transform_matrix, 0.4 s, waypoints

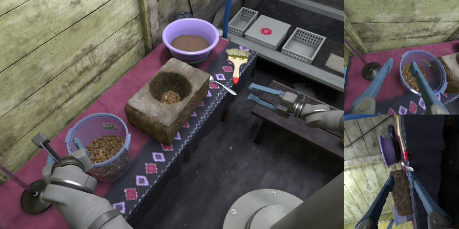R 392 -305 48, 99 -9 -14, -14 1 -99, 44. L 739 309 223, 70 -35 -62, -45 -89 0, 52. Camera 306 434 850, 31 -49 -81, -85 -52 -2
right matrix: -0.090 -0.140 0.986 0.392 -0.996 0.014 -0.089 -0.305 -0.002 -0.990 -0.140 0.048; gripper: 0.044
left matrix: 0.548 -0.450 0.705 0.739 -0.279 -0.893 -0.353 0.309 0.788 -0.003 -0.615 0.223; gripper: 0.052

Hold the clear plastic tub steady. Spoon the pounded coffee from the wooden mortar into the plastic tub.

right matrix: -0.087 -0.012 0.996 0.435 -0.996 -0.001 -0.087 -0.308 0.002 -1.000 -0.011 -0.002
left matrix: 0.548 -0.450 0.705 0.758 -0.279 -0.893 -0.353 0.300 0.788 -0.003 -0.615 0.181
